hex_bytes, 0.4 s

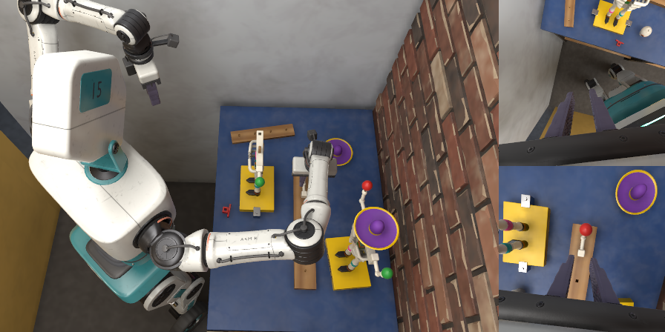R 207 1337 599, 0 100 9, 100 0 -4, 31. L -254 1017 717, 0 100 -1, 39 0 -92, 30. Base. Camera 1474, 1 90 44, 100 -1 0

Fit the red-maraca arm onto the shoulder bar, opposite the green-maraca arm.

7C1800A91800800800C29800800800800800800C48800800800
